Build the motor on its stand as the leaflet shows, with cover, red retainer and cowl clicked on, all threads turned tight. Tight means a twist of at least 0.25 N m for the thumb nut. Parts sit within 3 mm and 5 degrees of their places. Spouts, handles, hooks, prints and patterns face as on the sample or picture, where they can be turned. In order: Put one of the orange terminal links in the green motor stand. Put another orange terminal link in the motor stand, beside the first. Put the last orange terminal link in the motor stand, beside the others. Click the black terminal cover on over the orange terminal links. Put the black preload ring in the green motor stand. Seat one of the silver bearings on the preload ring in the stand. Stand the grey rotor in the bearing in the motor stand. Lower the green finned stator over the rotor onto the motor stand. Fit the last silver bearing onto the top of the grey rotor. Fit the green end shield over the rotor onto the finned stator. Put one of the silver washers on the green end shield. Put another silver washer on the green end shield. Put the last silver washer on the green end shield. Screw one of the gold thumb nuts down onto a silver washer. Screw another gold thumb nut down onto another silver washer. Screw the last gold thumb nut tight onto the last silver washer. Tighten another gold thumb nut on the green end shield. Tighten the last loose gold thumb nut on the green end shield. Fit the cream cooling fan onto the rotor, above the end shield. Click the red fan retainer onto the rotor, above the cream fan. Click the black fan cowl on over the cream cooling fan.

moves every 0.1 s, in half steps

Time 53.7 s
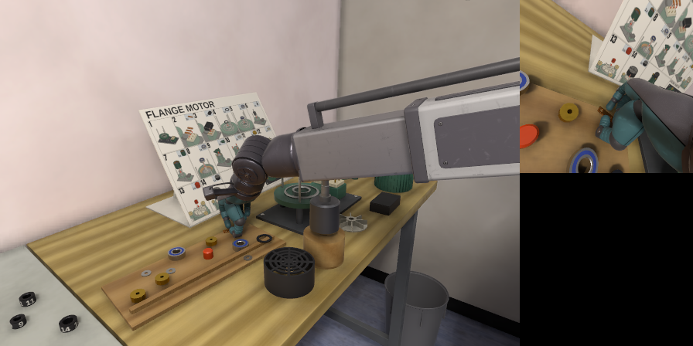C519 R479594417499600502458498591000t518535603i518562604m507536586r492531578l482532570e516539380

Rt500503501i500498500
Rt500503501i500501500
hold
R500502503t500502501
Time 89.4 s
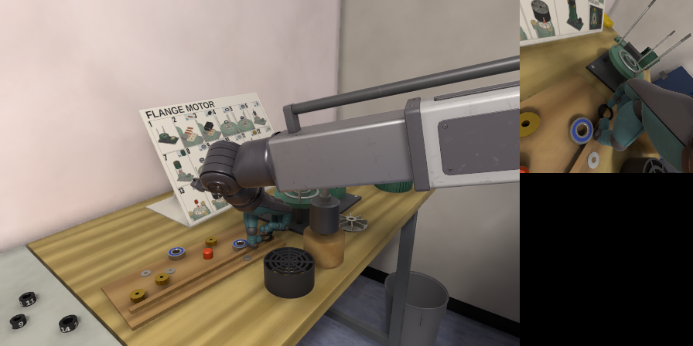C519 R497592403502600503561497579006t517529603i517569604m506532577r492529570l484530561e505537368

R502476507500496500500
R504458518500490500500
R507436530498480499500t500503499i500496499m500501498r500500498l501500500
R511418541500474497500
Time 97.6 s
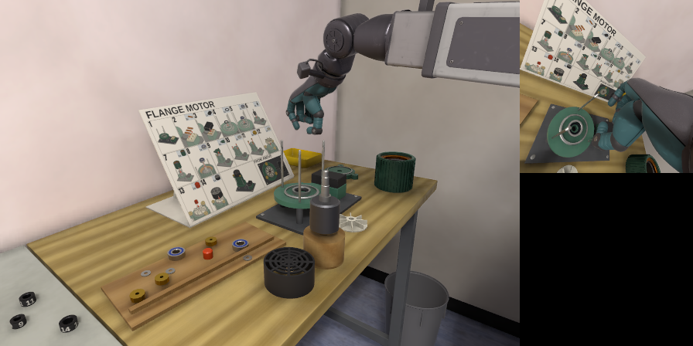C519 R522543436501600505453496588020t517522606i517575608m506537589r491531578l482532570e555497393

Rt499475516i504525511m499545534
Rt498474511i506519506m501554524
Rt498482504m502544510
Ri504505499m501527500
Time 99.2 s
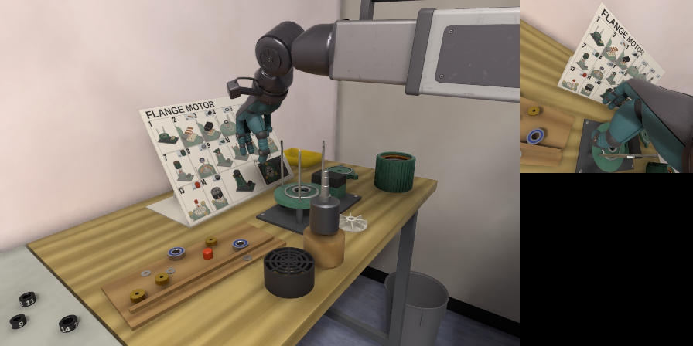C519 R491550416506600505453498588051t515514622i524581623m506580623r491531578l482532570e526502378

R414556448500500497500t500499500i500497500
R415556446500500497500t500500499
R415556446500500497500t500501500
R416556449500500497500t500503500i500498500m500497500r500500498
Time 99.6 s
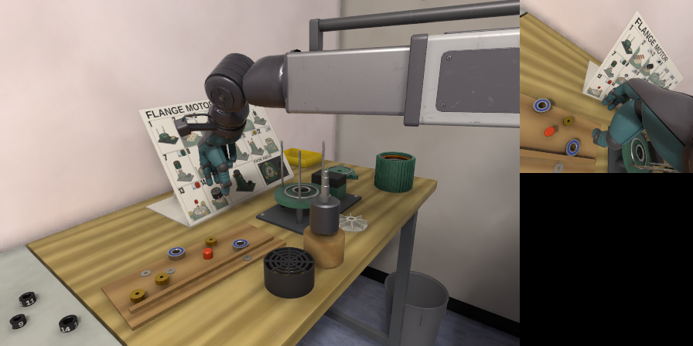C519 R473562405508600506453499589047t515516622i524578623m506578623r491531578l482532570e508511369

R417554450500498497500t500499500i500499500m501500500r500500499
R420552450500498497500t500499500
R433544457t500501500m500501500
R452532471498500499500
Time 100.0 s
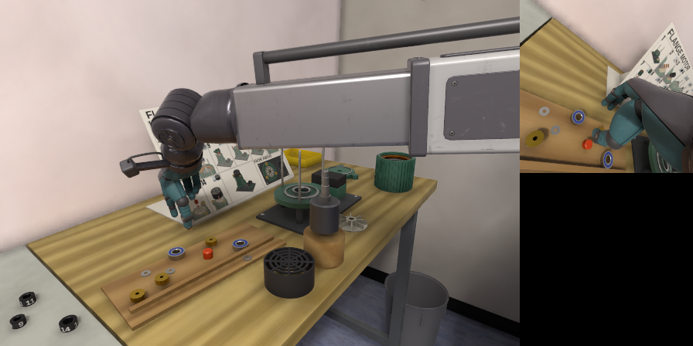C519 R457572394511599506453500588046t515516622i524577623m507577623r491531578l482532570e492520361

R474518485
hold
R499500502
hold
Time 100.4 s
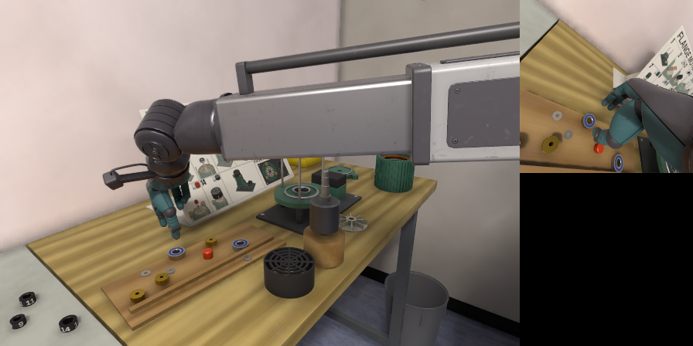C519 R453575392511599505453500588045t515518622i524577623m506577623r491531578l482532570e488522359

R500500503500500500500
R502508504
R502524507
R501544508
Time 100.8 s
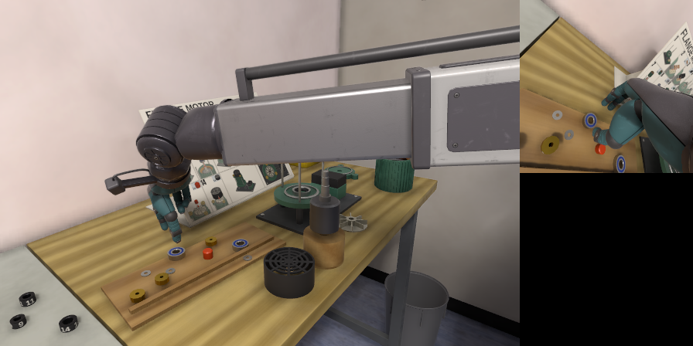C519 R453578392511599506453500588045t515518622i524577623m506577623r491531578l482532570e488524360

R502562507
R502562504
R500542503
R500522503
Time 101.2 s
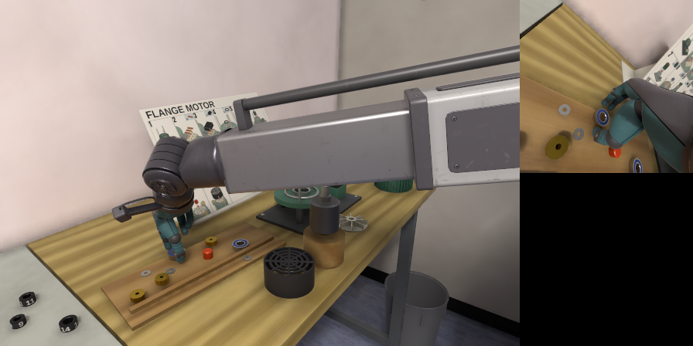C519 R453589393511599506453500588045t515518622i524577623m506577623r491531578l482532570e488534360

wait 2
R500502503
R500500503
R500500503502500501500
hold
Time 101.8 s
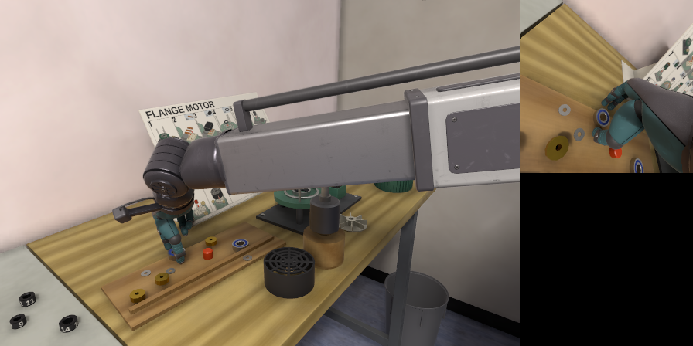C519 R453589393511599506453500588045t515517622i524577623m506577623r491531578l482532570e488534360

R502500501
hold
Rt500502500i500498500m500498500
Rt500505500i500495500m500495500
Ri500495500m500495500
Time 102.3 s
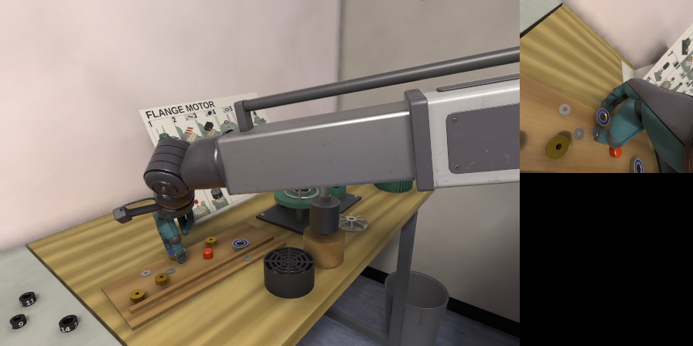C519 R454589393511599506453500588039t515520622i524574623m506574623r491531578l482532570e488534360

Rt500505500i500494500m500495500
Rt500504500i500494500m500495500
Rt500504500i500494500m500495500
Rt500505500i500494500m500495500
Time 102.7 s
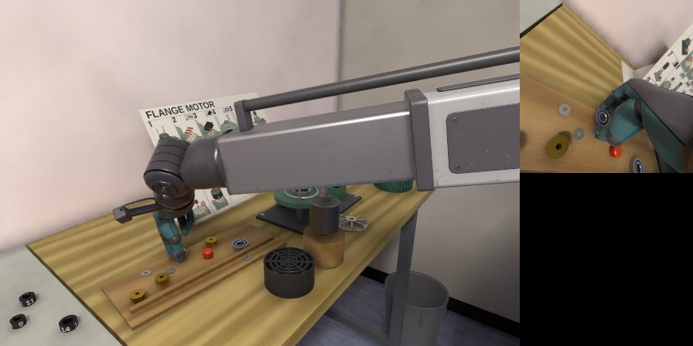C519 R454589393511599506453500588030t515523622i524567623m506568623r491531578l482532570e488534360

Rt500501500i500498500m500495500
Rt500503499i500498499m500499499
Rt501508498i499496499m500498499r500500499l501500500
Rt501513497i499494499m500496498r500499496l501500497
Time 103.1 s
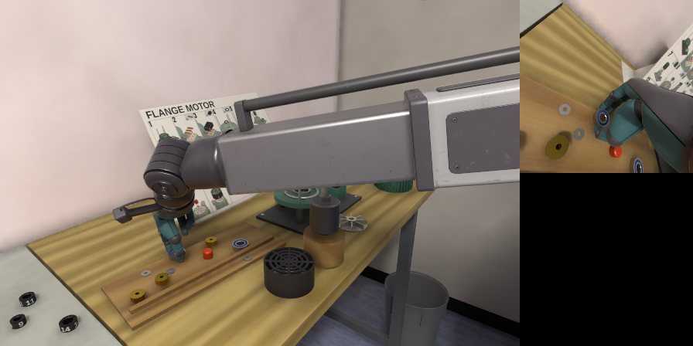C519 R454589393511599506453500588029t515523622i524566623m506567623r492531578l482532570e488534360

Rt501515496i499493499m500494498l502499496
Rt501513497r500499496l502499496
Rt501511497r500499496l501499496
Rt501509498i499494499m500495499r500499496l501499496
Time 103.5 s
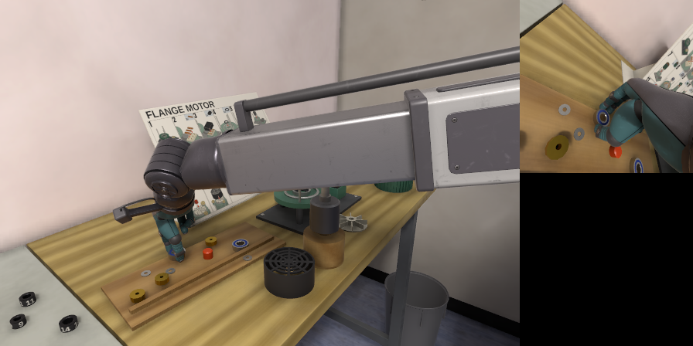C519 R454589393511599506453500588027t515524622i524566623m506567623r492530573l483531564e488534360

Rr500499496l501499496
Rr500499496l501500497
Rr500499496
Rr500499496l500501498
hold
Rr500500496l500501499
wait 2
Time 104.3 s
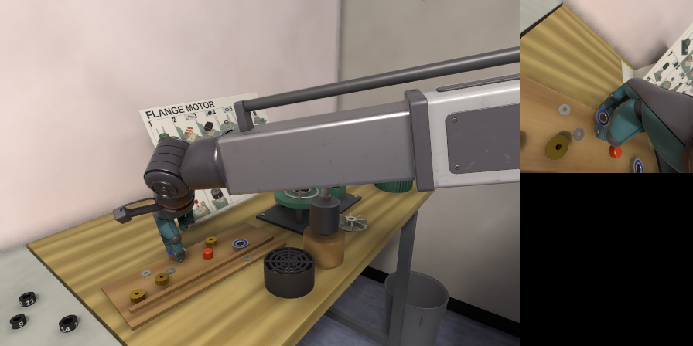C519 R454589393510599506453500588028t515524622i524566623m506567623r492529566l483531558e488534360

R502494504
R506484505
R519466514500498500500t502510498r500501497
R536450525500496500500
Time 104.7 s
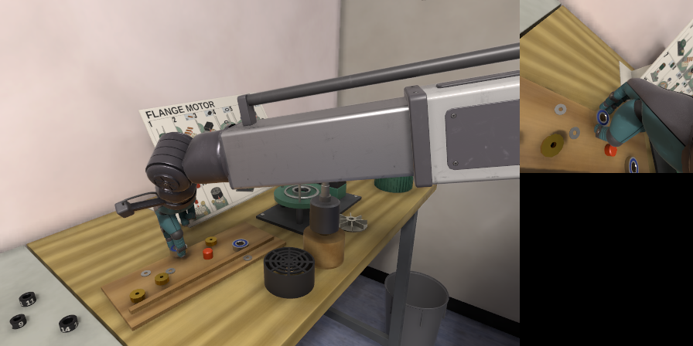C519 R455585394511599506453500588028t515524622i524566623m507567623r492529565l483531558e490531361

R555440537500494500500
R566434545500494500500t501512497i499493499m499494498l501500500
R571430549500494500500t501513497
R573430550500492500500t501514496i499492498r499500498
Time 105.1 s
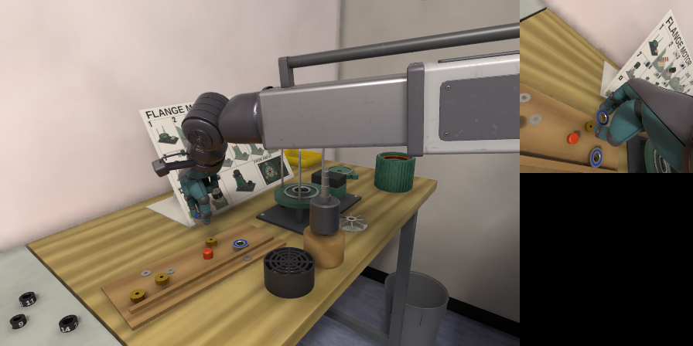C519 R468572402510599507449499586027t515524622i524565623m506566623r492529564l483531557e504520368

R575432549500492500500
R575434549500494500500
R576438552500494497500t501513497
R577444553500492497500
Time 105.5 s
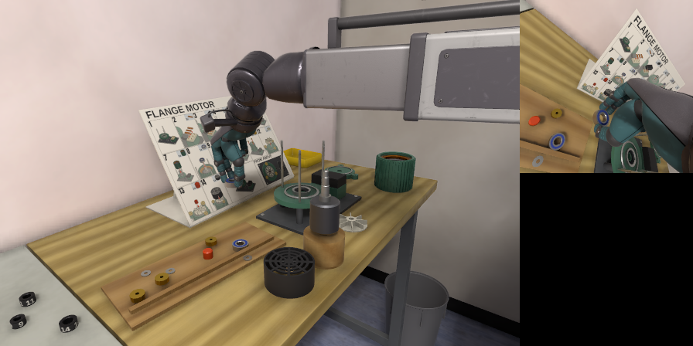C519 R484558413510599507444500583027t515524622i524565623m506566623r492529564l483531557e519508376

R581454556500492500500
R585462557500494500500
R588468559500494500500
R588468559500494500500
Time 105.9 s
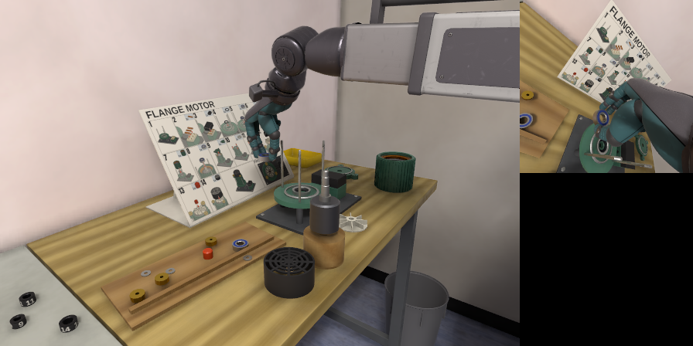C519 R502549425509599507440500580027t515524622i524565623m506566623r492529564l483531557e536501386

R587474558501494498500
R579482555501494498500
R561506541500494500500
R540534527
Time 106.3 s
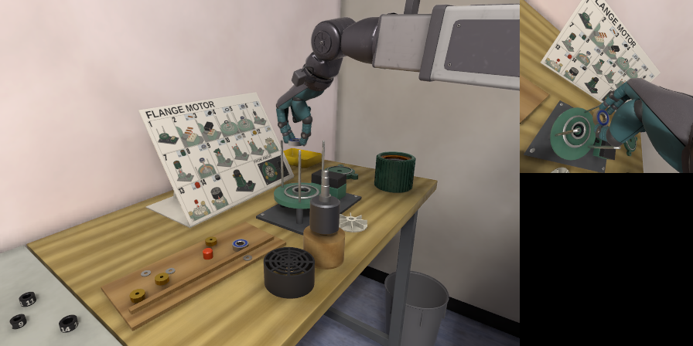C519 R518546435509599508436500577027t515524622i524565623m506566623r492529564l483531557e551498394

R519562514
R505580506501500498500t501512497i499494499
R499586502t501513497i499493499
R499578502
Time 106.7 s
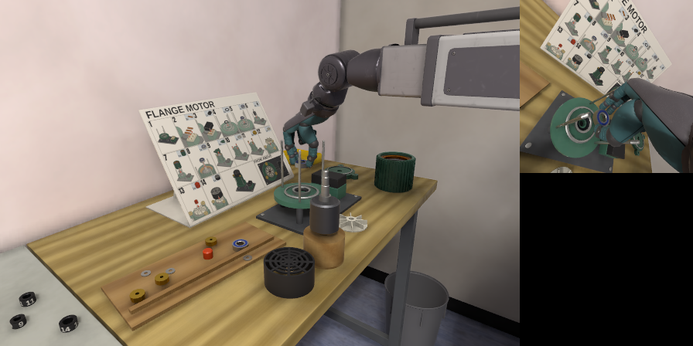C519 R521561437509599508436500576027t515524622i524566623m506566623r492529564l483531557e553511396

R500558500m500494497
R500536500
R500518500
R499506502
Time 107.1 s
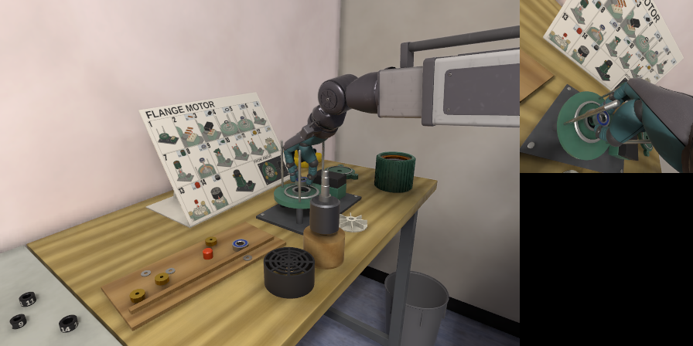C519 R521570437509599508436500576027t515524622i524565623m506566622r492529564l483531557e553518396

hold
hold
hold
R499502502496500505500
R497504500491500508500
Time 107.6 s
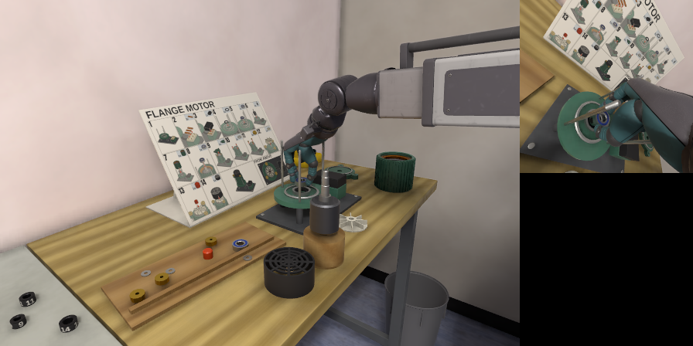C519 R520570437508599507436500577027t515524622i524565623m506566622r492529564l483531557e554518396

R499506502
R499508502
R500510500
R500510500
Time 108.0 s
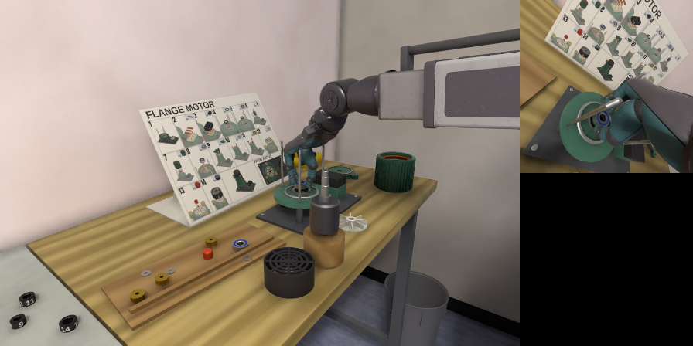C519 R520572437506600504436500576027t515524622i524565623m506566622r492529564l483531557e554519397

R499510502
R499508502
R499508502
R500510503
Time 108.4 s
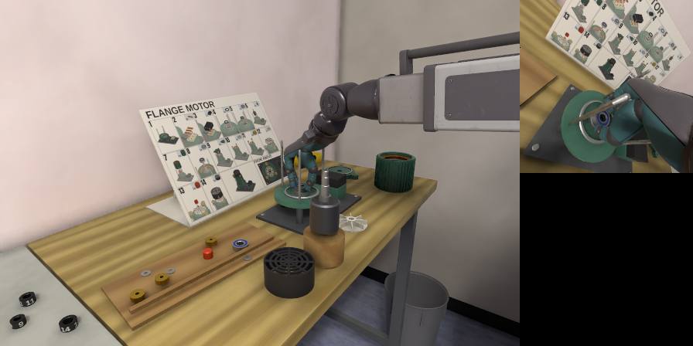C519 R520574437506600504436500576027t515524622i524565623m506566622r492529564l483531557e554521397

R500510503
R499500502
hold
R499500502
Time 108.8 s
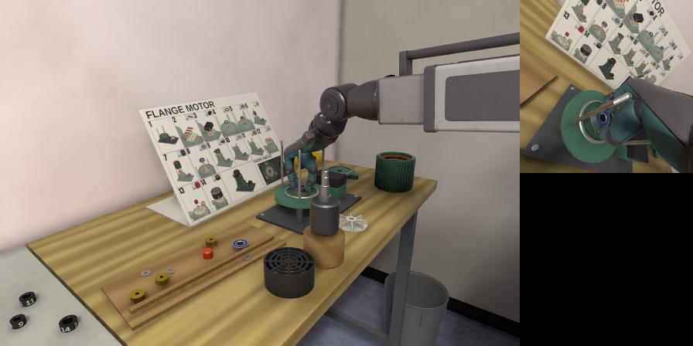C519 R520574437506600504436500576027t514523622i524565623m506566622r492529564l483531557e554521397

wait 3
Rt501511497i499494499m500496499r500500499
Rt500504500i500498500m500499500l500499500
Rt500499500i500501500m500501500r499500500l499500500
Rr499500500l500501500
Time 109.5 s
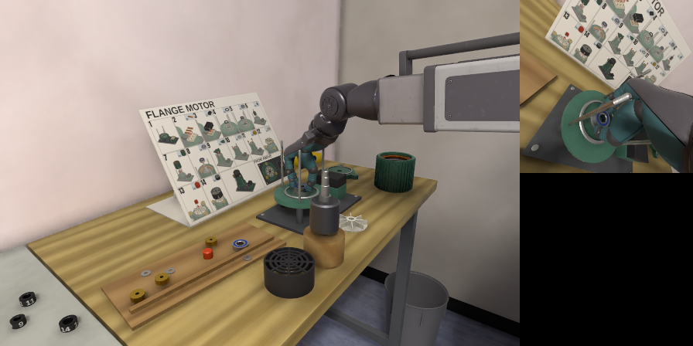C519 R520574437506600504436500576029t514522623i524565623m506567623r492529564l482531556e554521397

Rt501500500i500501500m500501500r500501500l501500500
Rt501500500i500501500m500501500r501500500l501500500
Rt500497500i500504500m500503500
Rt500495499i500511500m500505500r500500503l500500502
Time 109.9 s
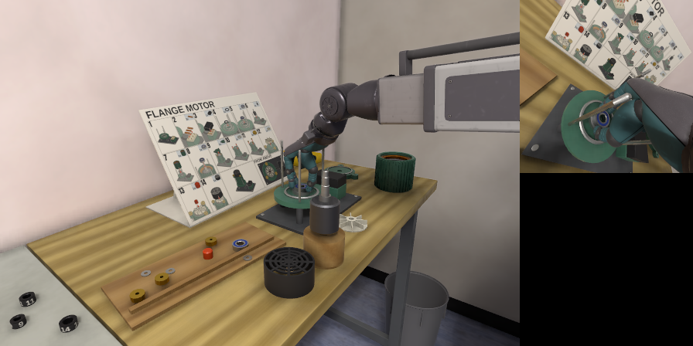C519 R520574437506600504436500576033t515521623i524567624m506569623r492529564l483531556e554521397

Rt500497499i500508499m500505500r499499506l500500508
Rt501501499r499501510l500500510
Rt501503500i500500499l500500505
Rr500502505l500500505
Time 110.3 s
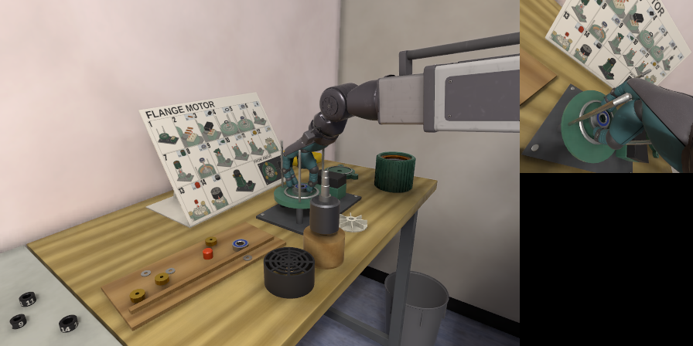C519 R520574437506600504436500576040t515519622i524575623m506573623r492530574l482531565e554521397

Rr500501503l500500504
Rt500501500i500499500r500501503l500502505
Rl500501502
R500500500l500501502
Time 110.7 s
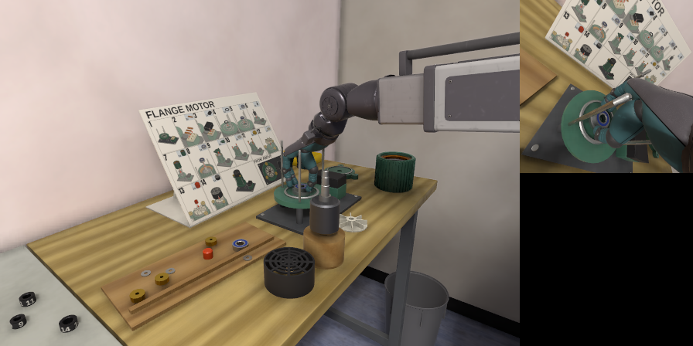C519 R520574437506600504436500576038t515521622i524574623m506574623r492531578l482532569e554521397

R500490500
R502482501t500501500i500499500m500499500
R502486501t500505500i500496500m500496500
R502494501t500508500i500492500m500492500
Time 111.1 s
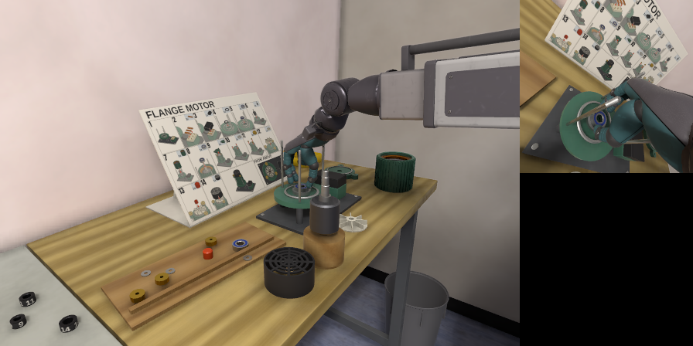C519 R520572437506600504436500576033t515524622i524571623m506571623r492531578l482532570e555519397

R502500501t500510500i500490500m501490500
Rt500502500i499500500m500499500r500500499
Rt500507498i499497499m500497499r500499497l500500499
Rt500501500i500497500m500498500r500500499l500500501
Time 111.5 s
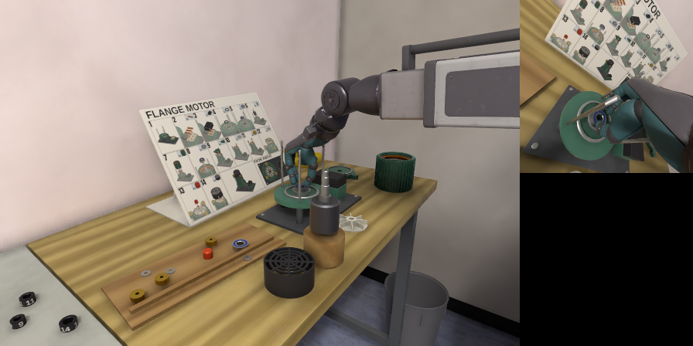C519 R521572437506600504436500576019t515532621i523565623m506565622r492531577l482532569e555519397

Rt500503500m500496500
Ri500497500m500498501
Rt500503500i500499500m500499500l500501500
R500506500t500500501i500499500l500501501
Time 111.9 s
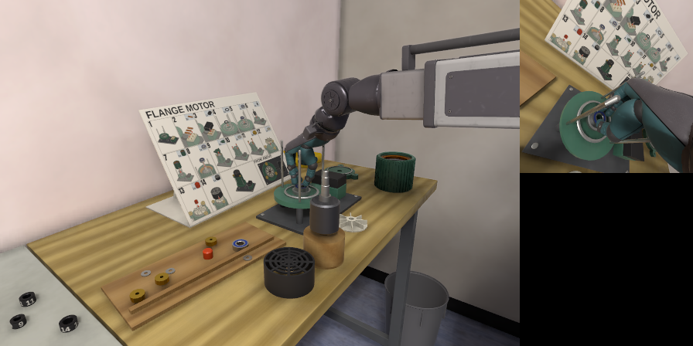C519 R521572437506600504436500576014t515534622i524562623m506562623r492531578l482532570e555519397

R500514500t500501500i500498500m500498500l500501500
R499518502i500499500m500500501l500500501
R499522502
R499526502t500499501
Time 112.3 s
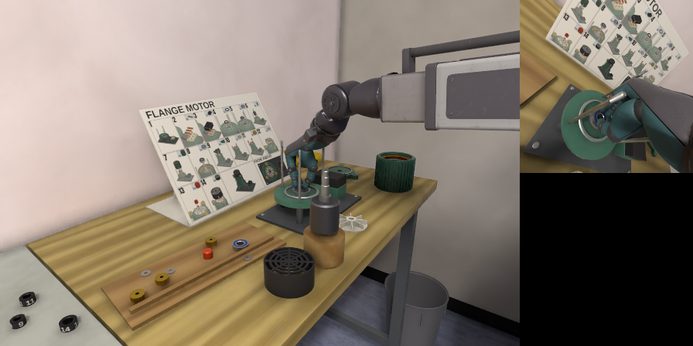C519 R521573437505600505436500576012t515534621i524561623m506561623r492531578l481532571e555520397

R499532502m500501500
R499534502
Rt500498502
Rt501499501i500499500l501500500
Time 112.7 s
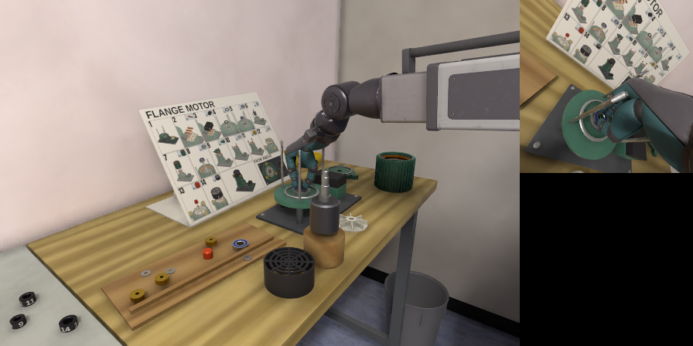C519 R521573436506600504436500577011t514535620i524561623m506561622r492531578l481532571e554521397

Rt502503499i499497499m500498499r500499497l501500498
Rt502508498i499494499m500496499r500499496l502499496
R499530504i499495499r500499497l502500497
R502522504t502503501i500499500m500501501r500500499l501500500
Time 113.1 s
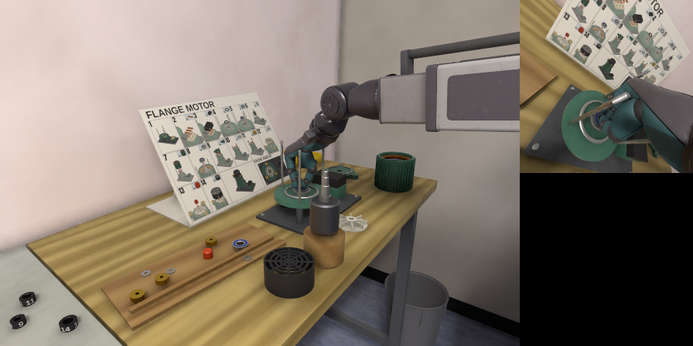C519 R520574437505600505436500576000t515541618i523557622m506555619r492530575l483532567e554521397

R503508502t501493503i500505500m500507502r500500502l500501502
R504486498500502500500t500488504i501509502m501512504r499501503
R504468495500508500500t500487503i501510501m501511503l500501502
R502452491499516502500t500491502l500500502
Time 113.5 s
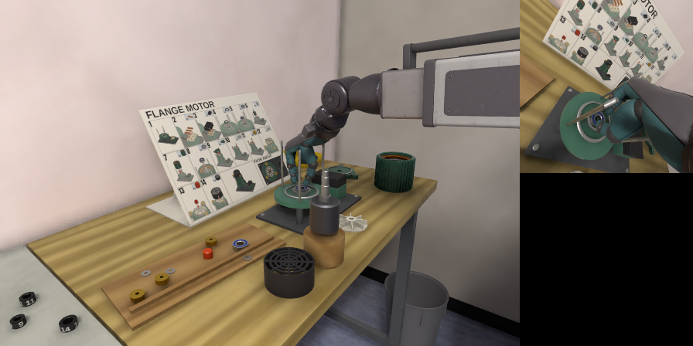C519 R521569436505600504439500579021t515530622i524566623m507566623r491531578l482532569e555518396

R502446487499524502500t500498501i500501500m500500501
R502444484500530500500t500497500i500502499m500502500
R502446481498534499500t500495500i500506500m500506500
R500448480499536502500t500491500i500509500m500509500
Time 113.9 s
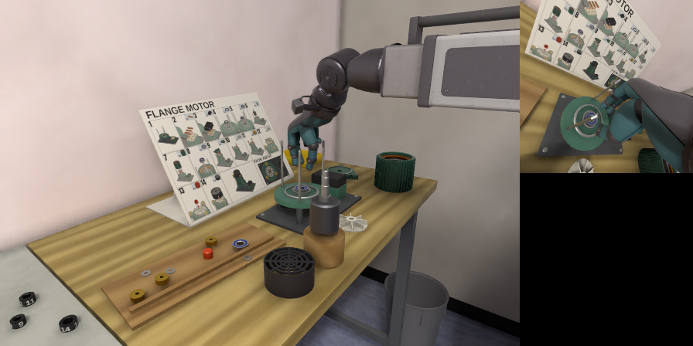C519 R521557432505600502458500591031t515525622i524570623m507571623r491532579l482532570e552509390

R500448480499536502500t500490500i500510500m500510500
R502448481499536502500t500489500i500511500m500511500
R502448481500536500500t500489500i500511500m500511500
R501450478500536500500t500489500i500511500m500510500
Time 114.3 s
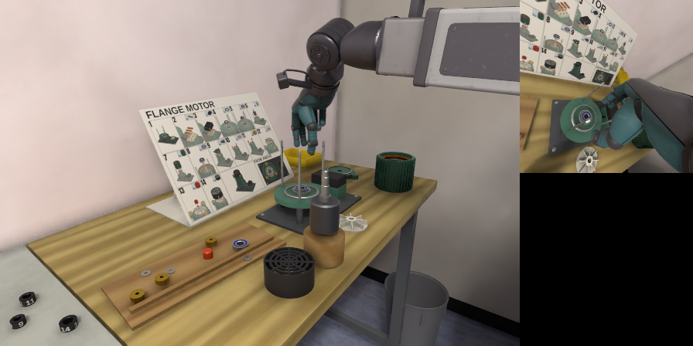C519 R522546428504600501483499599058t515512622i524584623m507584623r491532579l482532570e548500385

R501456476499536502500
R501468468497536500500
R502480461497536500500
R503494452500534500500
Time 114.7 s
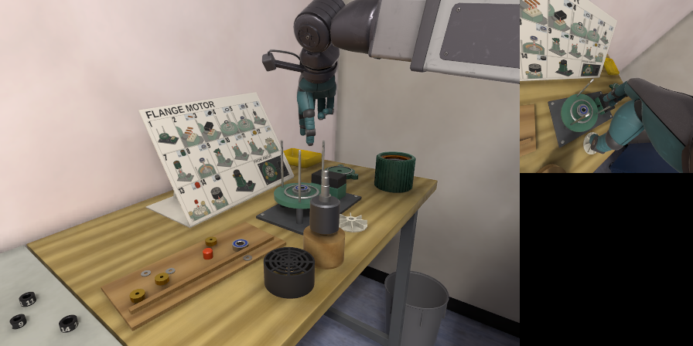C519 R522540420502600500510500599068t515506622i524590623m507589623r491532579l482532570e542493378

R504502445500534500500
R505504444499536502500
R504504445499536502500
R504504445500536500500
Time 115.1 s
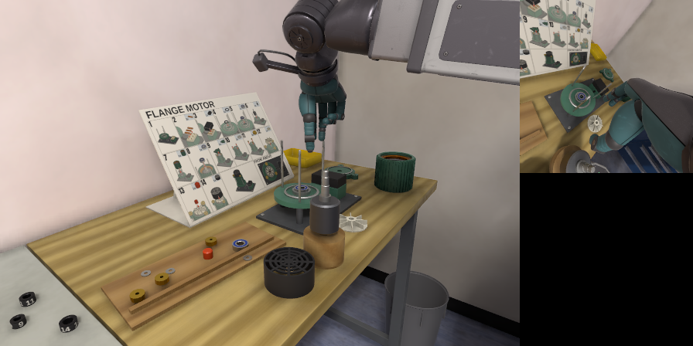C519 R524540408501600500536500593068t515506622i524590623m507589623r491532579l482532570e539494369

R505506444498536499500
R505506444499536502500
R504506445499536502500
R504506448497534500500
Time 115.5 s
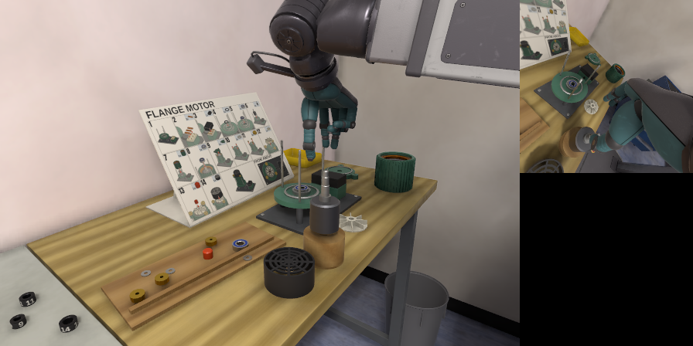C519 R525541396500600501559500581068t515506622i524590623m507589623r491532579l482532570e534494361

R502506454497528500500
R501504468498520499500
R500504483498512499500
hold
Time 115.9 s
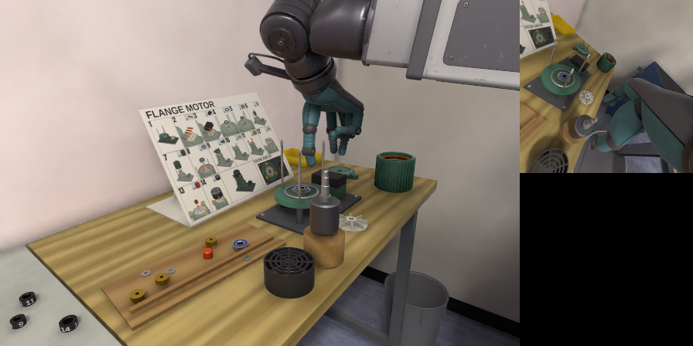C519 R525542389500600500569500572068t515506622i524590623m507589623r491532579l482532570e532495357

R500502500
hold
hold
R500520503500502500500
R502540504
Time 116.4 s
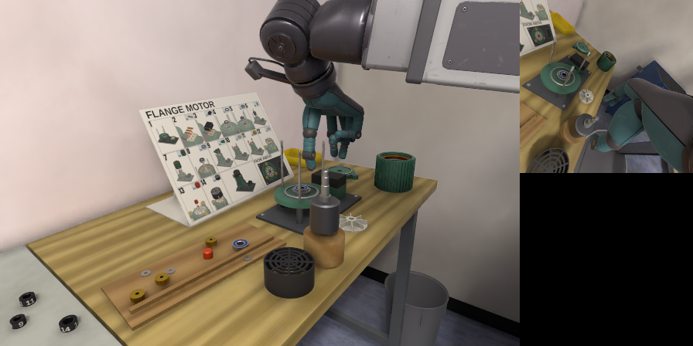C519 R525544389500600500570500572068t515506622i524590623m507589623r491532579l482532570e532496357

R502562504
R500578503
R499582502
R499574502
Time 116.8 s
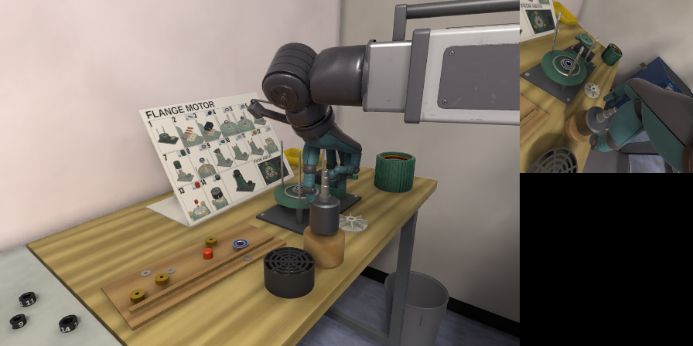C519 R525560389500600500570500572068t515506622i524590623m507589623r491532579l482532570e532508357

R500552503
R500530503
hold
hold
